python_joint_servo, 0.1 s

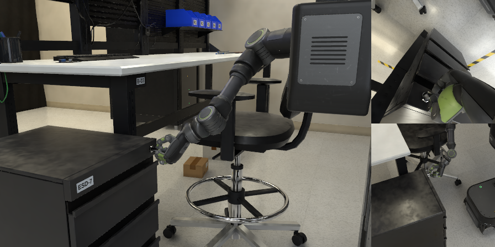R joints 92 47 43 110 -8 44 140, 539 -111 654, 100 0 0, 0 31 -95, 0, tips 17 40 97, 22 61 97, 7 50 61, -12 47 55, -25 45 51. Torso joints 617. Camera 18 778 975, 41 -88 -22, -91 -42 -1
arm.servo_j([1.614, 0.817, 0.746, 1.928, -0.144, 0.764, 2.448])
arm.gripper.move(0.000)
arm.move_thumb(0.017, 0.040, 0.097)
arm.move_index(0.022, 0.061, 0.097)
arm.move_middle(0.007, 0.050, 0.061)
arm.move_ring(-0.012, 0.047, 0.055)
arm.move_little(-0.025, 0.045, 0.051)
torso.move(0.617)

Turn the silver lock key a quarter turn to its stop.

arm.servo_j([1.627, 0.856, 0.709, 2.016, -0.177, 0.824, 2.452])
arm.gripper.move(0.004)
arm.move_thumb(0.018, 0.034, 0.097)
arm.move_index(0.021, 0.065, 0.097)
arm.move_middle(0.007, 0.050, 0.063)
arm.move_ring(-0.012, 0.047, 0.056)
arm.move_little(-0.025, 0.045, 0.052)
